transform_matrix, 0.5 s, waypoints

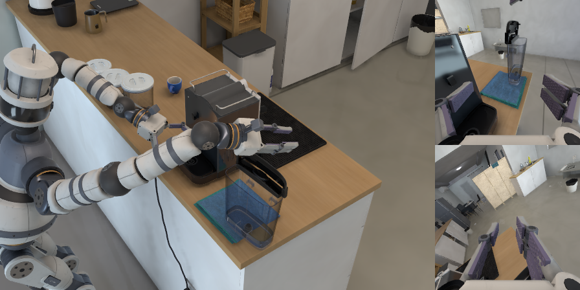R 552 -615 376, 92 -25 -30, -37 -79 -49, 34. L 427 -302 190, 40 -87 -29, -91 -41 -1, 120. Camera -193 -1360 1223, 44 63 -64, 82 -57 1
right matrix: 0.113 -0.373 0.921 0.552 -0.559 -0.790 -0.251 -0.615 0.821 -0.487 -0.298 0.376; gripper: 0.034
left matrix: 0.112 -0.911 0.398 0.427 -0.272 -0.413 -0.869 -0.302 0.956 -0.011 -0.294 0.190; gripper: 0.120

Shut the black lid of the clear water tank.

right matrix: 0.353 -0.338 0.872 0.482 -0.574 -0.815 -0.083 -0.561 0.739 -0.471 -0.482 0.352; gripper: 0.000
left matrix: 0.111 -0.910 0.399 0.427 -0.270 -0.414 -0.870 -0.302 0.957 -0.011 -0.292 0.190
